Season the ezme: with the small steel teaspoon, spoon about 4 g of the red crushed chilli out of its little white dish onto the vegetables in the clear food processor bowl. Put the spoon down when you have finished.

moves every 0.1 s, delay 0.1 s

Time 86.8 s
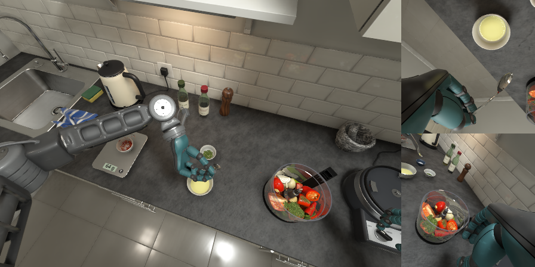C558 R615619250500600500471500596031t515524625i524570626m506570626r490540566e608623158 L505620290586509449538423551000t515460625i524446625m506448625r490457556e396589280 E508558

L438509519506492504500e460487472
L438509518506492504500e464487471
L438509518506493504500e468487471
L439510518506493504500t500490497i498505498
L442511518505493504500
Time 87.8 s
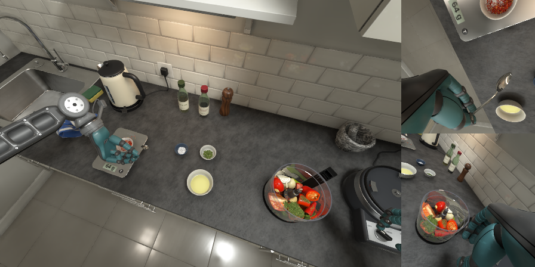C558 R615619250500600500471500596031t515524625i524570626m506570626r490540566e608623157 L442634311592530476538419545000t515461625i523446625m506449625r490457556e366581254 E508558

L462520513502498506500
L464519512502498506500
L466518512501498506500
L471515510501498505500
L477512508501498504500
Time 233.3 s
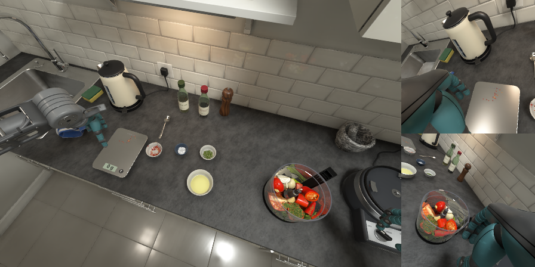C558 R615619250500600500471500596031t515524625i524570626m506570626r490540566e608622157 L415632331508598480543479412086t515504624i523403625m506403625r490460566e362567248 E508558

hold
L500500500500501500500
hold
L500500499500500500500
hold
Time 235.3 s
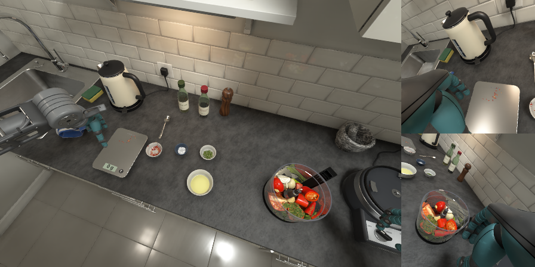C558 R615619250500600500471500596031t515524625i524570626m506570626r490540566e608622157 L415632330508598480542478412086t515504624i523403625m506403625r490460566e362567248 E508558

hold
hold
hold
hold
hold
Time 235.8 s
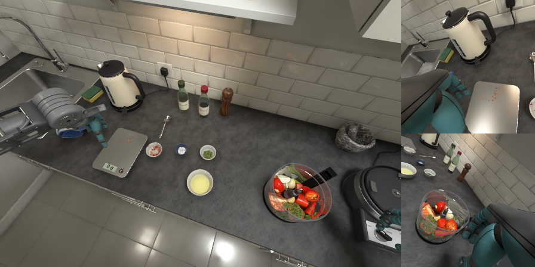C558 R615619250500600500471500596031t515524625i524570626m506570626r490540566e608622157 L415632330508598480542478412086t515504624i523403625m506403625r490460566e362567248 E508558

hold
hold
hold
hold
hold
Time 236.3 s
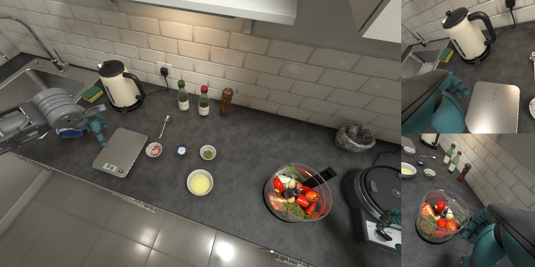C558 R615619250500600500471500596031t515524625i524570626m506570626r490540566e608622157 L415632330508598480542478412086t515504624i523403625m506403625r490460566e362567248 E508558

hold
hold
hold
hold
hold
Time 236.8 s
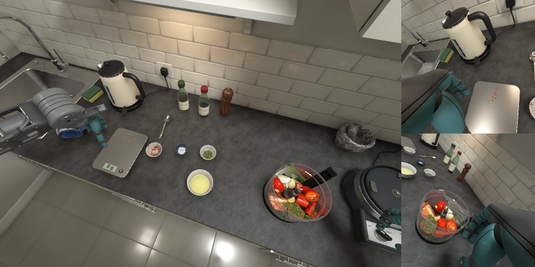C558 R615619250500600500471500596031t515524625i524570626m506570626r490540566e608622157 L415632330508598480542478412086t515504624i523403625m506403625r490460566e362567248 E508558

hold
hold
hold
hold
hold
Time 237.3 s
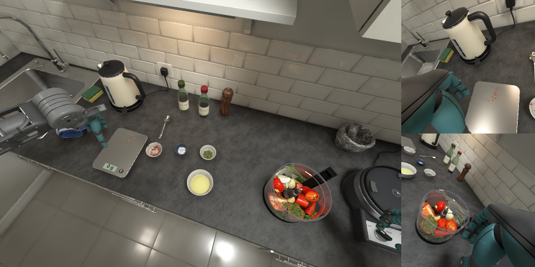C558 R615619250500600500471500596031t515524625i524570626m506570626r490540566e608622157 L415632330508598480542478412086t515504624i523403625m506403625r490460566e362567248 E508558

hold
hold
hold
hold
hold
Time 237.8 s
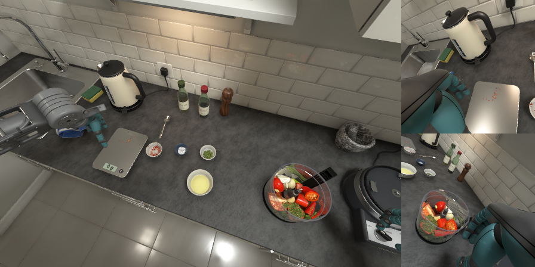C558 R615619250500600500471500596031t515524625i524570626m506570626r490540566e608622157 L415632330508598480542478412086t515504624i523403625m506403625r490460566e362567248 E508558

hold
hold
hold
hold
hold
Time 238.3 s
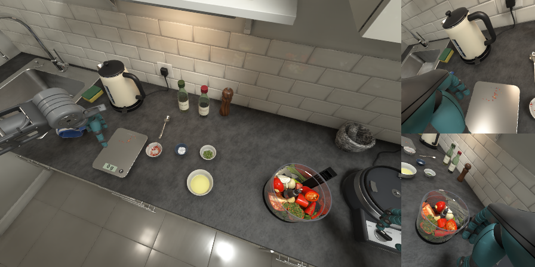C558 R615619250500600500471500596031t515524625i524570626m506570626r490540566e608622157 L415632330508598480542478412086t515504624i523403625m506403625r490460566e362567248 E508558

hold
hold
hold
hold
hold
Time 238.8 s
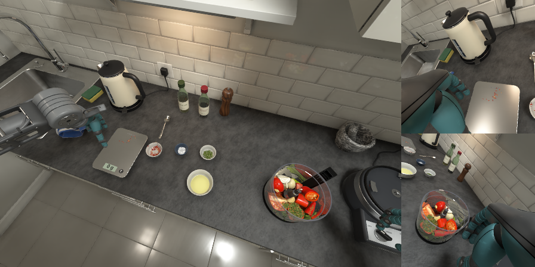C558 R615619250500600500471500596031t515524625i524570626m506570626r490540566e608622157 L415632330508598480542478412086t515504624i523403625m506403625r490460566e362567248 E508558

hold
hold
hold
hold
hold
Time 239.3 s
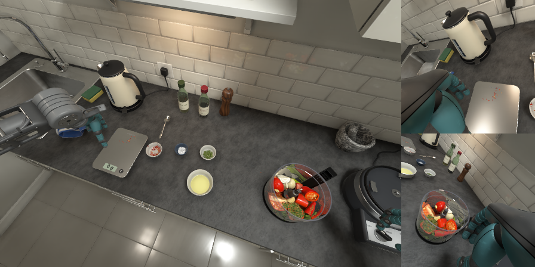C558 R615619250500600500471500596031t515524625i524570626m506570626r490540566e608622157 L415632330508598480542478412086t515504624i523403625m506403625r490460566e362567248 E508558

hold
hold
hold
hold
hold
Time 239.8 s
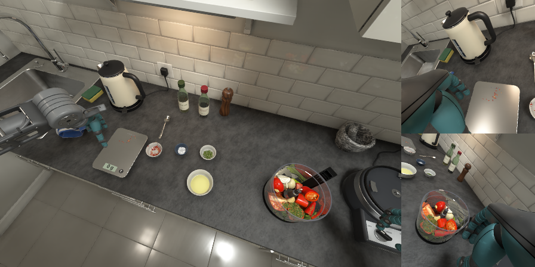C558 R615619250500600500471500596031t515524625i524570626m506570626r490540566e608622157 L415632330508598480542478412086t515504624i523403625m506403625r490460566e362567248 E508558

hold
hold
hold
hold
hold
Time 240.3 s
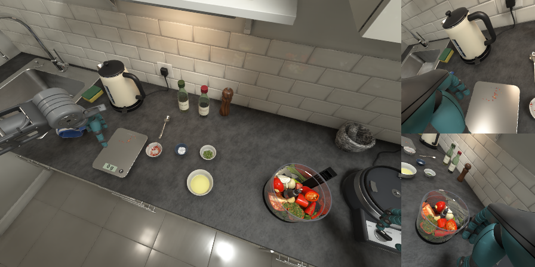C558 R615619250500600500471500596031t515524625i524570626m506570626r490540566e608622157 L415632330508598480542478412086t515504624i523403625m506403625r490460566e362567248 E508558

hold
hold
hold
hold
hold
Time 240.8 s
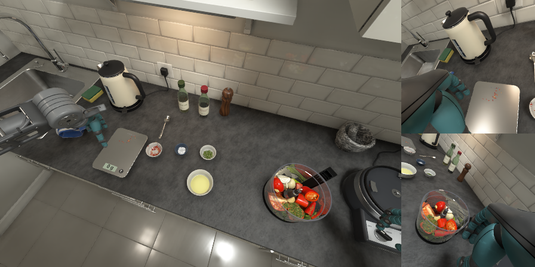C558 R615619250500600500471500596031t515524625i524570626m506570626r490540566e608622157 L415632330508598480542478412086t515504624i523403625m506403625r490460566e362567248 E508558

hold
hold
hold
hold
hold
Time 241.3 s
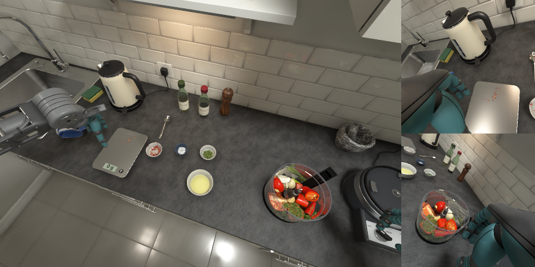C558 R615619250500600500471500596031t515524625i524570626m506570626r490540566e608622157 L415632330508598480542478412086t515504624i523403625m506403625r490460566e362567248 E508558

done
